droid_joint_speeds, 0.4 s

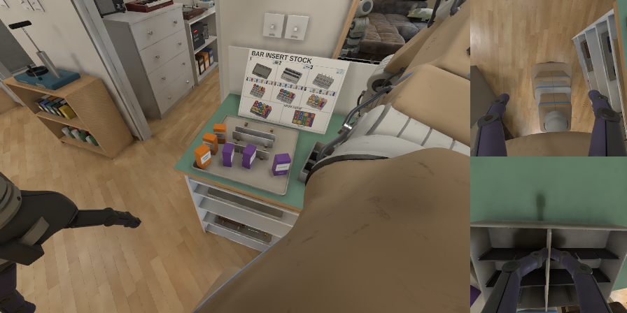R joints 12 119 -81 99 -24 21 -101, 46 -664 61, -9 2 -100, -99 -13 8, 0, tips 0 -6 145, 0 6 146. L joints 126 -3 -89 103 -80 33 -72, 283 24 265, 0 0 -100, 0 -100 0, 126, tips 0 75 146, 0 -74 147. Torso joints 458. Base. Head -50 48. Camera 73 -64 565, 43 -51 -75, -77 -64 0

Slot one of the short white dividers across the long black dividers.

[-0.01, -0.11, -0.03, -0.05, 0.03, -0.05, 0.01, 1.00, 0.000, 0.000, 0.000, 0.000, 0.000, 0.000, 0.00, 0.00, 0.00, 0.00, 0.00, 0.00, 0.00, 0.00, 0.000, 0.000, 0.000, 0.000, 0.000, 0.000, 0.000, 0.000, 0.000, 0.000, 0.00, 0.00]
